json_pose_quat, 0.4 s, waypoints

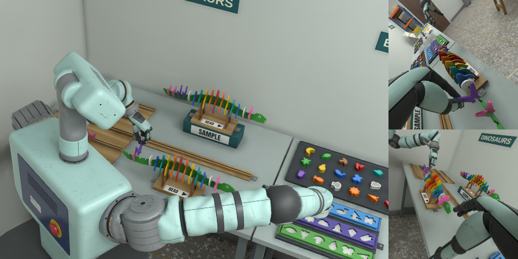R 500 -235 172, -32 32 -89, 41 89 17, 81, tips 13 -10 103, 18 89 104, 3 90 105. L 413 249 141, -1 -1 -100, -43 90 -1, 0, tips 12 -33 105, 14 -46 105, 6 -37 56. Base. Camera -416 -812 1354, 54 53 -65, 74 -67 7
{"right": {"position": [0.500, -0.235, 0.172], "rotation": [0.192, -0.191, -0.954, -0.128], "gripper": 0.081, "thumb": [0.013, -0.010, 0.103], "index": [0.018, 0.089, 0.104], "middle": [0.003, 0.090, 0.105]}, "left": {"position": [0.413, 0.249, 0.141], "rotation": [0.005, 0.221, -0.975, 0.004], "gripper": 0.000, "thumb": [0.012, -0.033, 0.105], "index": [0.014, -0.046, 0.105], "middle": [0.006, -0.037, 0.056]}, "base": [0.000, 0.000, 0.000]}

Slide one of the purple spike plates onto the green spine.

{"right": {"position": [0.499, -0.235, 0.172], "rotation": [0.189, -0.191, -0.955, -0.129]}, "left": {"position": [0.413, 0.248, 0.130], "thumb": [0.014, -0.039, 0.103], "index": [0.014, -0.041, 0.103]}}
